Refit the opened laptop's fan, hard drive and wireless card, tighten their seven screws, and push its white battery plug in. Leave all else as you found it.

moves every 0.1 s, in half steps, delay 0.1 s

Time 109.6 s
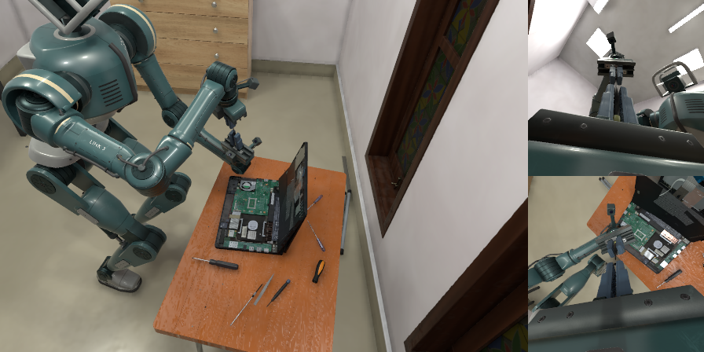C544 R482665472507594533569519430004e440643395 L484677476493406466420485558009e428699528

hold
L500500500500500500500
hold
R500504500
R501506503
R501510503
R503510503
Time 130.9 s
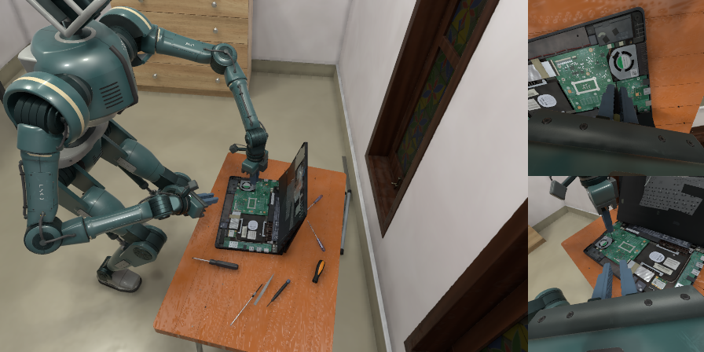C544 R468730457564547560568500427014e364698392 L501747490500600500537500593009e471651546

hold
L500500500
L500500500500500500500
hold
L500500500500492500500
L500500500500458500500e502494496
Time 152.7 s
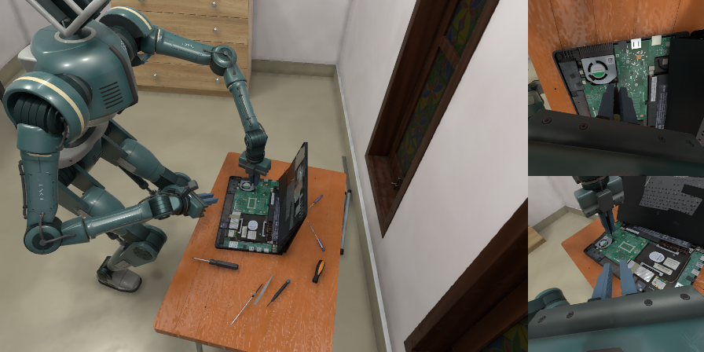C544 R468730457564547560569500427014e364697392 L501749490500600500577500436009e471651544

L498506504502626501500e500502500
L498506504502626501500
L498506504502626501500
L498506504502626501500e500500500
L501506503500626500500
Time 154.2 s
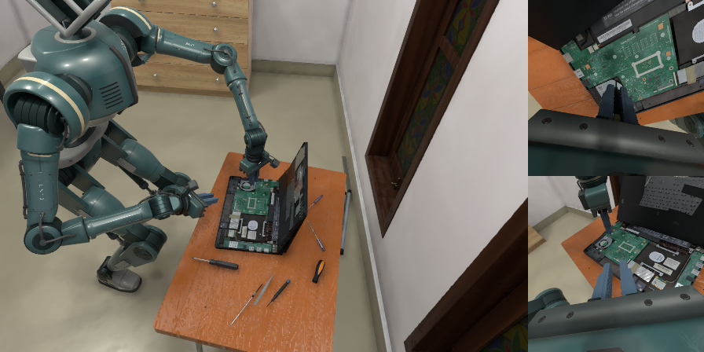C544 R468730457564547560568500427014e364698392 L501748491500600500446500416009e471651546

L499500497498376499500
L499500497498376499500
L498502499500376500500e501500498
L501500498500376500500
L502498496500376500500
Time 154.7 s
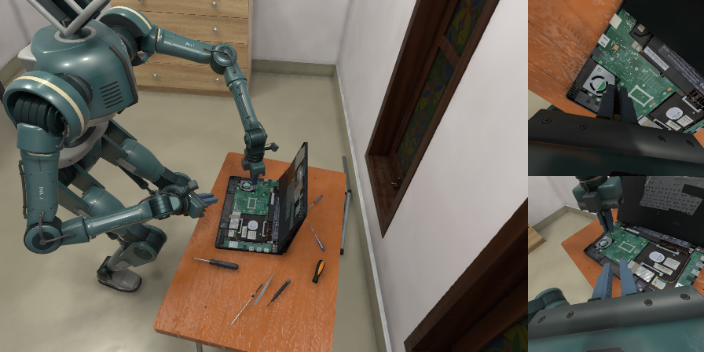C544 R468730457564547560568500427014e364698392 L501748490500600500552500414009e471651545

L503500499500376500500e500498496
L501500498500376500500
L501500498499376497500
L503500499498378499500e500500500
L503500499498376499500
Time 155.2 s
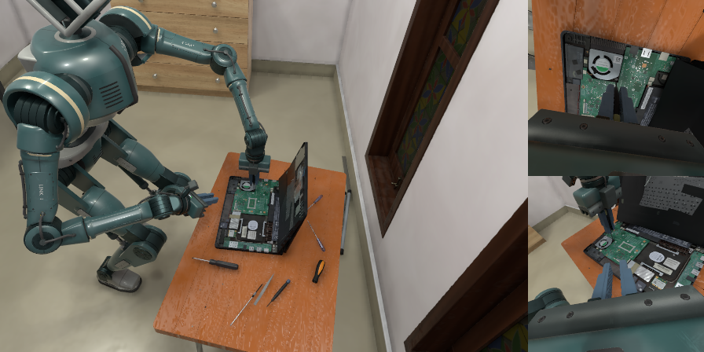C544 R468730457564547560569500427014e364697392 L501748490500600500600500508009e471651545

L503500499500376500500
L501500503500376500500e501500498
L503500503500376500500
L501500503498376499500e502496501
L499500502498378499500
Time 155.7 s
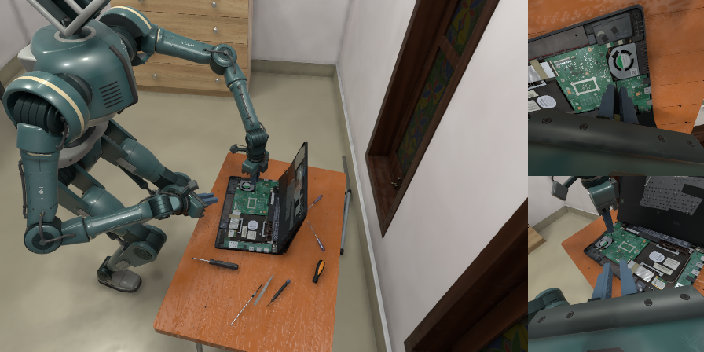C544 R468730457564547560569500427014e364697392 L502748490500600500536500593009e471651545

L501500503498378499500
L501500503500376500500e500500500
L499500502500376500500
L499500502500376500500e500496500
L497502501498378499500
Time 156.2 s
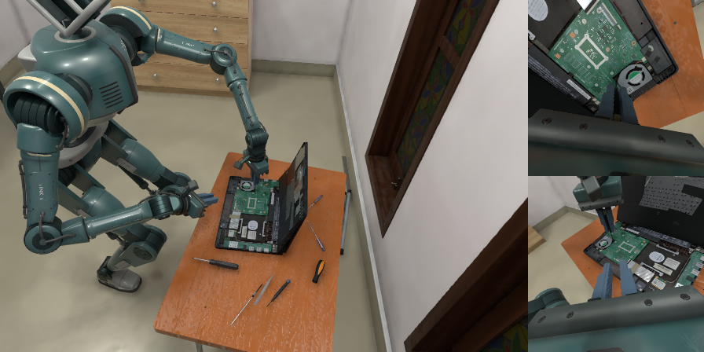C544 R468730457564547560568500427014e364697392 L501748491500600500432500573009e471651545

L499502502498376499500
L497504501500376500500e500500500
L497506501500392500500
L500508500501476498500
L500510500500564500500
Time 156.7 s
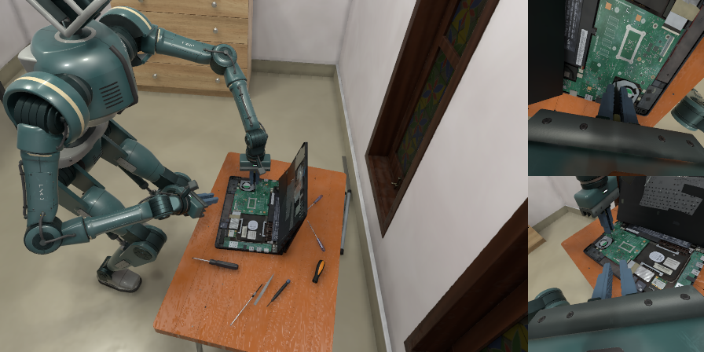C544 R468730457564547560568500427014e364698392 L501749491500600500400500498009e471651545

L502510501502614501500e499504493
L502510501502624501500e499502493
L502510501500628500500e500504496
L502510501500628500500e499506497
L502510501500626500500e500506496
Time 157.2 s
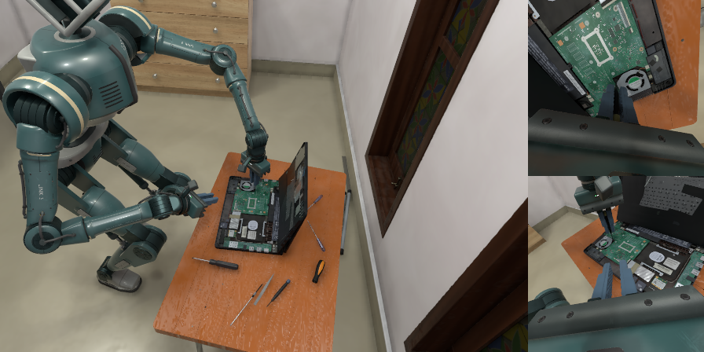C544 R468730457564547560569500427014e364697392 L502749491500600500449500586009e471651545

L501510498501628498500e500506496
L499510497501628498500e500506496
L497510497500628500500e498506495
L497510497502626501500e498506495
L496510498502628501500e497506497
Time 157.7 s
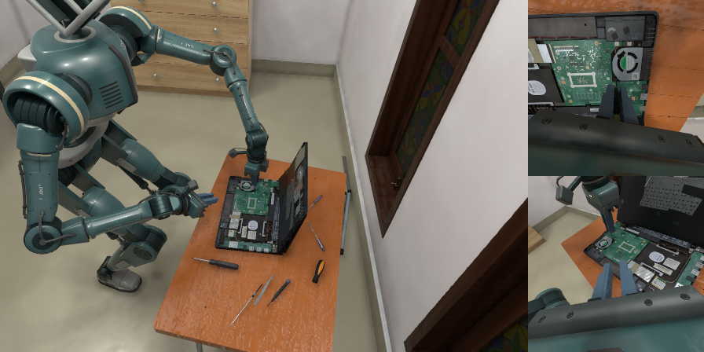C544 R468730457564547560569500427014e364697392 L502749490501600500555500584009e471651544

L495510498501628503500e499506497
L494510499501628503500e498506499
L495510502502628501500e498506499
L495510502502626501500e497504501
L496510505501626503500e500504500
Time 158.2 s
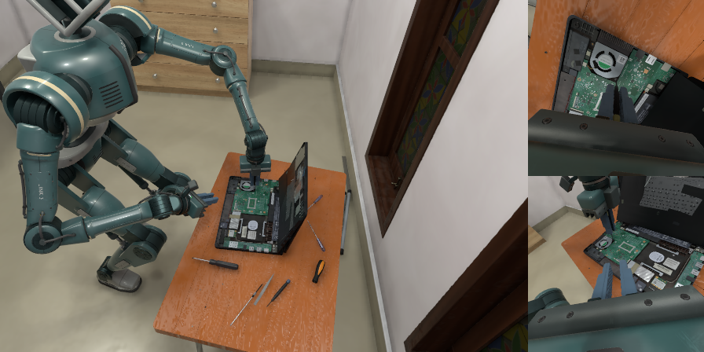C544 R468730457564547560569500427014e364697392 L501749489501600500599499487009e471651544

L496510505502628501500e499504502
L496510505502626501500e499504502
L498510505502626501500e498504499
L500510504502628501500e498504499
L500510504500626500500e499504502
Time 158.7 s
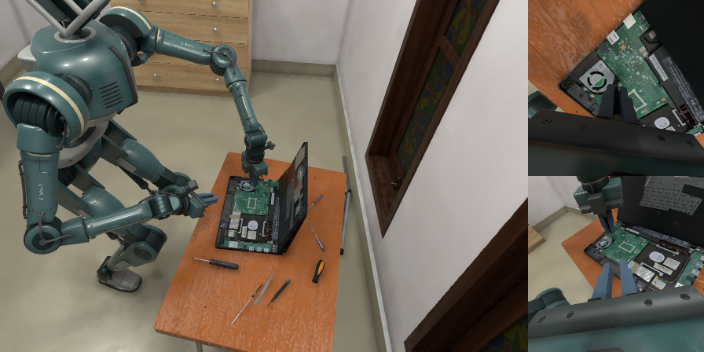C544 R468730457564547560568500427014e364697392 L501749490500600500532500405009e471651544

L498510504500626500500e499504502
L498510504500626500500e499504502
L498510504500628500500e499504502
L498506504502620501500e499504502
L499498502502576501500
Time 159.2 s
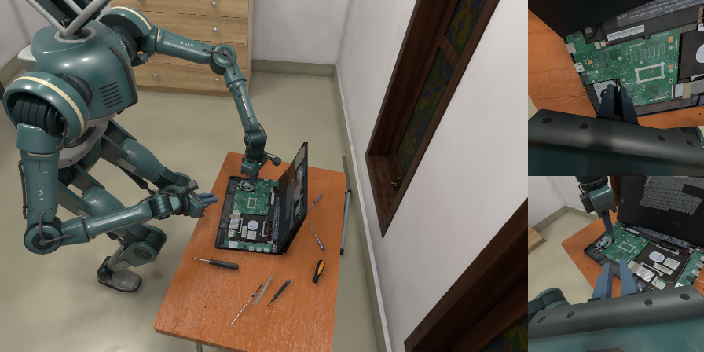C544 R468730457564547560568500427014e364698392 L501749491501600500430500428009e471651545

L497492501
L497490501499508502500
hold
L502498501500500500500
hold
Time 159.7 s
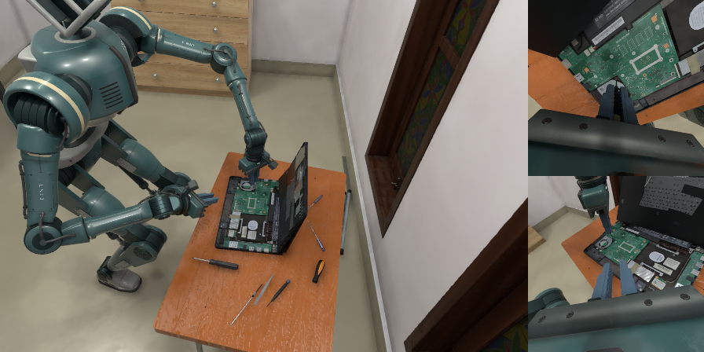C544 R468730457564547560568500427014e364698392 L501748491500600500421500438009e471650546

hold
L497504501500458500500
L495506502500416500500e498500499
L496506500500398500500
L497504497500396500500
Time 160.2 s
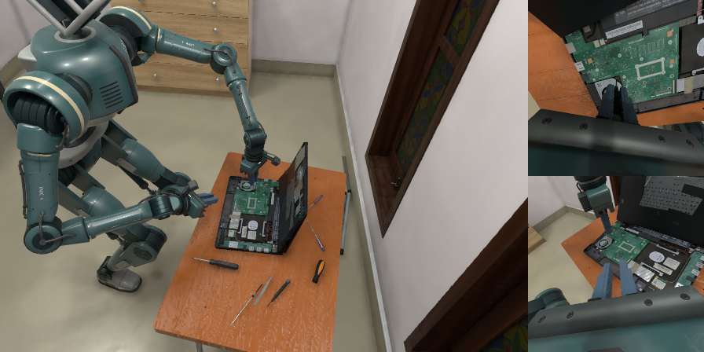C544 R468730457564547560569500427014e364697392 L500749491500600500459500409009e471650546

L497506497500396500500e500504496
L499506497498408499500
L500510500500480500500
L499514502500556500500
L498514504500596500500e499504497
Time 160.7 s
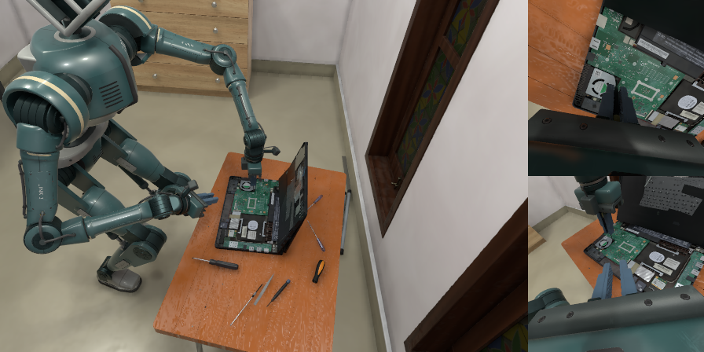C544 R468730457564547560569500427014e364697392 L500749491500600500495500400009e471652545

L500514504500606500500e501502498
L500514504502608501500e499504497
L499512506502602501500e498506499
L498506505501566503500
L498498505501528503500
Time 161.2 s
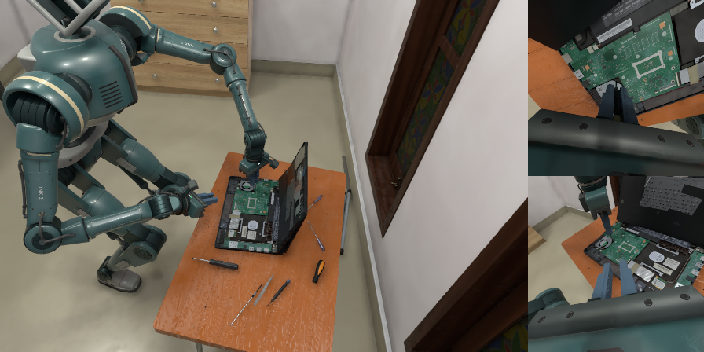C544 R468730457564547560568500427014e364697392 L501749491500600499423500436009e471651545

hold
L499496502
hold
hold
L502500496500458500500
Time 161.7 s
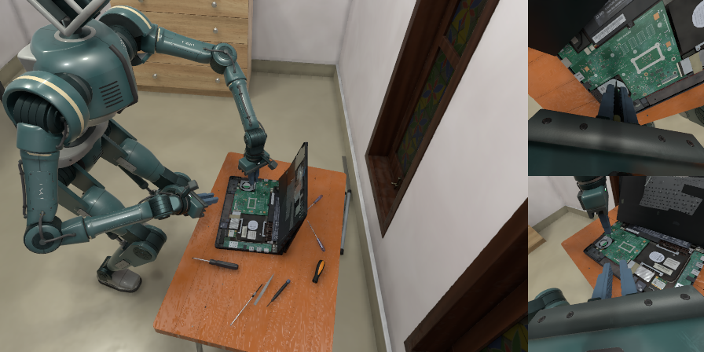C544 R468730457564547560569500427014e364697392 L500749492500600500421500439009e471650546

L502500492501416498500
L500500491499396497500e501500494
L500502496498396499500e502496495
L499504497498396499500
L499506497500410500500
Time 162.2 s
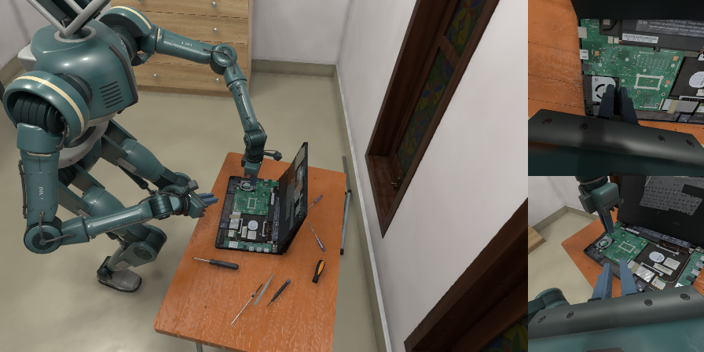C544 R468730457564547560568500427014e364697392 L500749490500600500495500400009e471651545

L501508498500478500500
L499512502500554500500
L498512504500596500500e499504497
L500512504500606500500e501502498
L500512504502608501500e499504497
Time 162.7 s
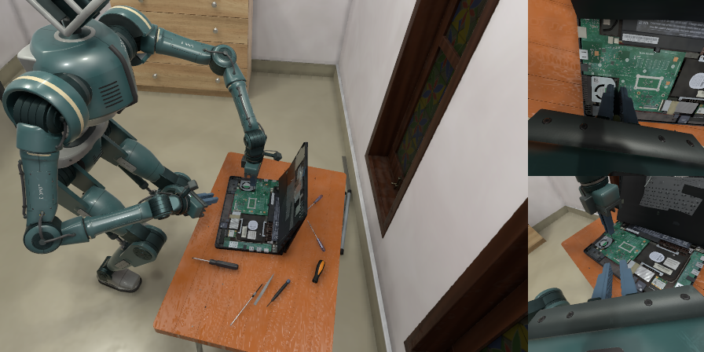C544 R468730457564547560569500427014e364697392 L501749490500600500459500409009e471651545

L499510506502602501500e500506500
L499504506502566501500e499500502
L498496505502528501500
L498494504
hold
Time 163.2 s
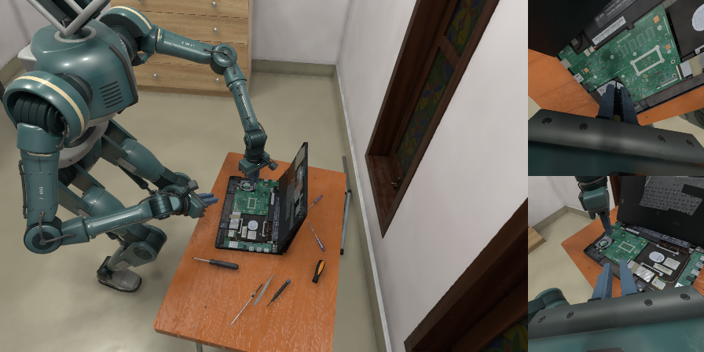C544 R468730457564547560569500427014e364697392 L500749491500600500422500438009e471650545

hold
hold
R506486507503496503500 L500488500
R513470515507494510500 L501476498498500499500
R523444526510488516500 L505458489491498496500
R530424536512484521500 L504446477481496493500
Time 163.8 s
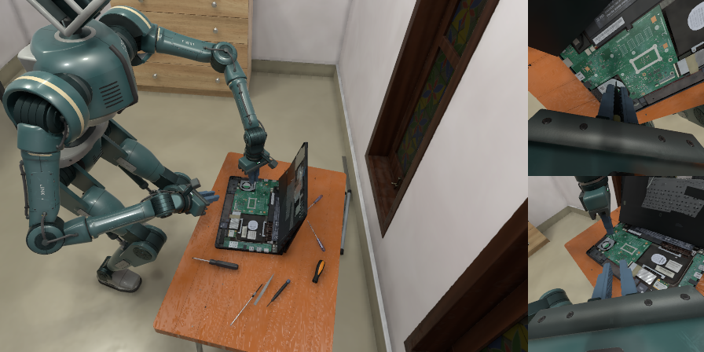C544 R470726459560548564571505429014e370697391 L501745491501600499421500438009e472647548

R534404540509480528500 L508442453462490487500
R534394542503478532500 L514444432441486480500e493482563
R531386538496478533500 L517440415422482473500
R524388533488480532500 L516434408410480472500
R520390524480484530500 L509428414404480478500
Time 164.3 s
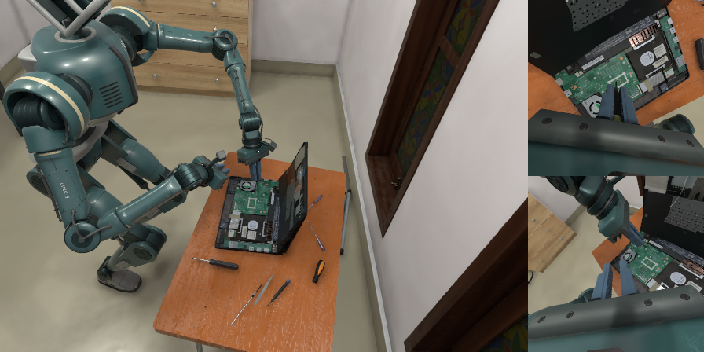C544 R478699469533559574578527443014e402691392 L504730475520587455428482433009e469646564

R514396517473488530500 L505424427408484484500
R513394510463494527500 L505416441405486487500
R514390504455500526500 L504408453401488490500
R511396501455504521500 L499402473397490490500
R507418499459508517500e579376525 L494400489397494490500
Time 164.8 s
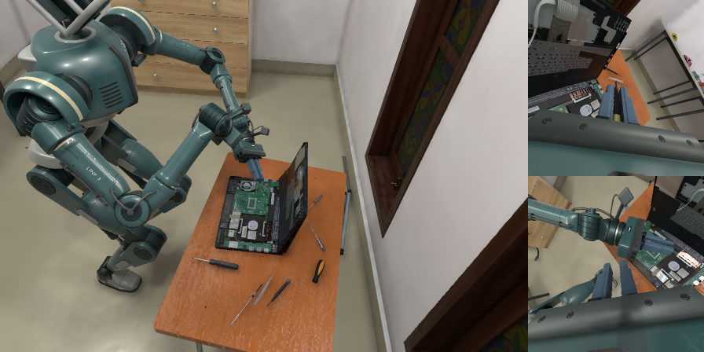C544 R482671472511584552574528439014e434666400 L505707458536521409432440459009e451676573

R506454501469508510500e548402511 L489404506397500490500
R506486505480506506500e525440507 L480406519396506487500
R504510506490502502500e509478504 L465420537400516483500
R504516506e502490496 L450432547406526479500
R502512505500500500500e498498495 L437450555417534475500
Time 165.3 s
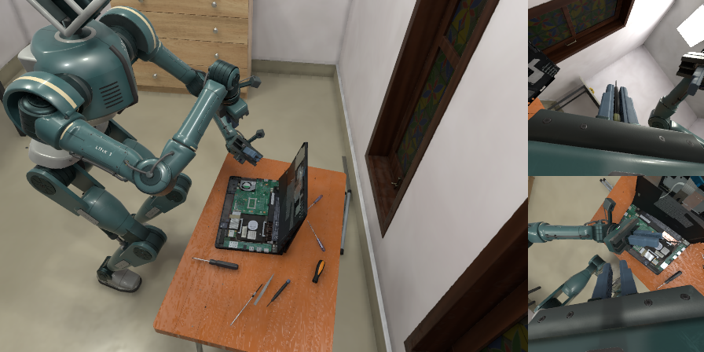C544 R483664473507594533569519430014e441651401 L500683463528437427425439524009e445689558

R501506503e499500497 L429466558427540471500
L435482551444538472500
L448494536463530479500
L468500521480518486500
L485502509
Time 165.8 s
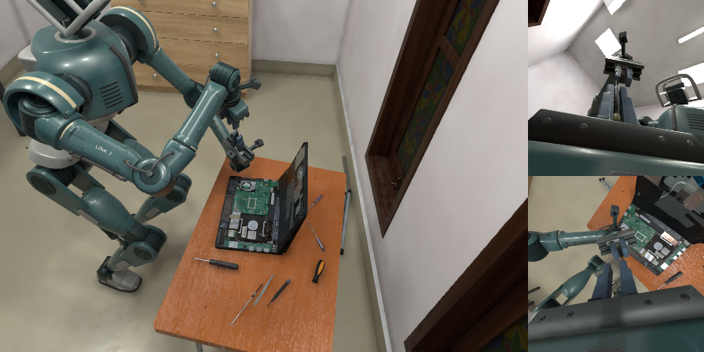C544 R483666474507594533569520430014e441651401 L485677476495407465430478568009e445691545

hold
hold
hold
R499506502
R498512504e498492490
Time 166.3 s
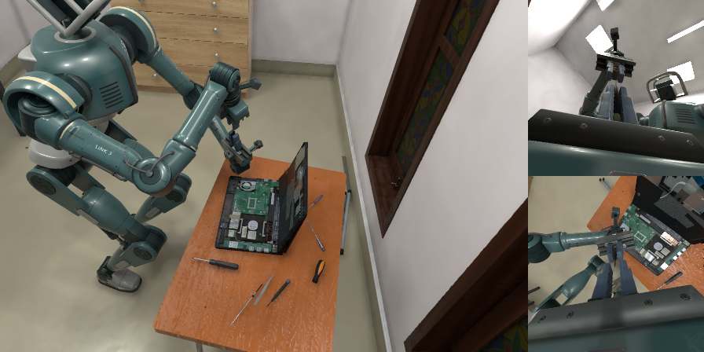C544 R483666474507594533569520430014e441651401 L484677476493406466431480570009e445691545

R498522508e497490488
R498526510e497498492
R498524510
R499516506
R499508502
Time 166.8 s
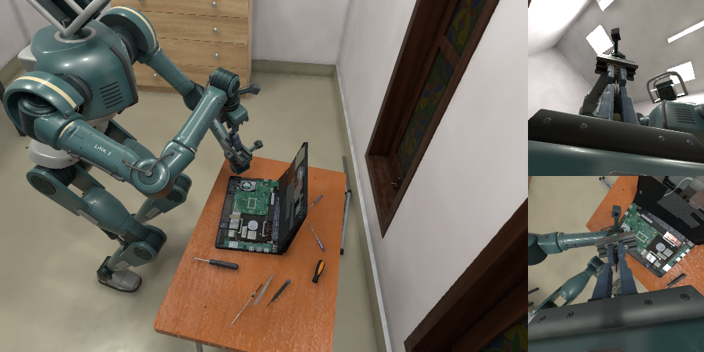C544 R483671476507594533569520430014e441651400 L484677476493406466431480570009e445691544

hold
hold
R500500500500500500486
hold
hold
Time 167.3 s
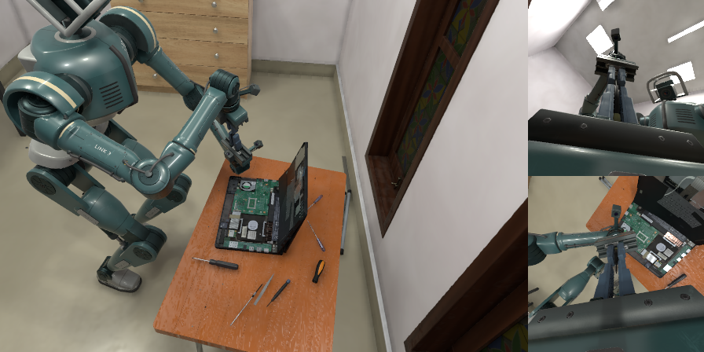C544 R483672476507594533569519430002e440651400 L484677476493406466431480570009e445691544

hold
hold
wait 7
L503500499500500500510
L503500499500500500507
L500500500
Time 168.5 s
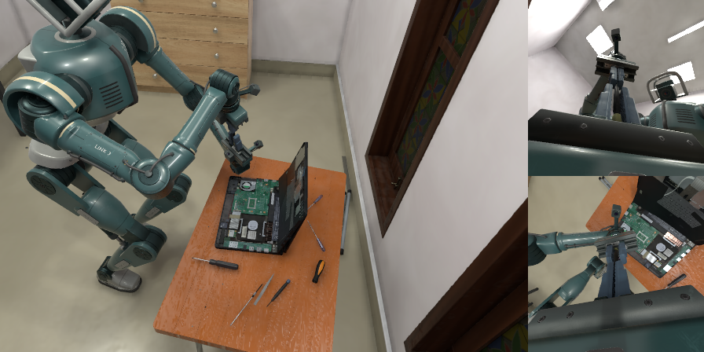C544 R483672476507594533569519430001e440651400 L484677476493406466431480570016e445691544

hold
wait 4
L500498500
L500496500
L501492498
L503492499
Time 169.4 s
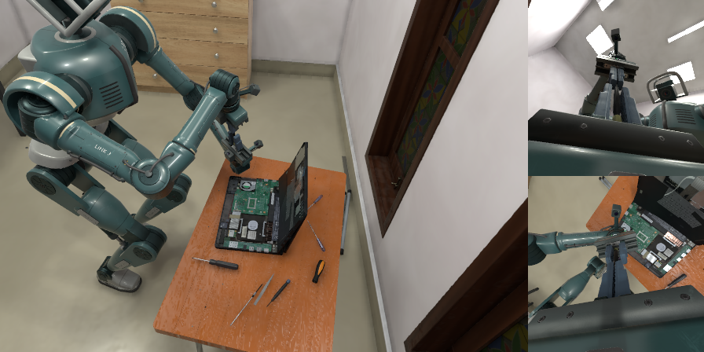C544 R483672476507594533569520430001e440651400 L484676476493406466431480570016e445691545

L503494499
L502496501
L500496500
hold
hold
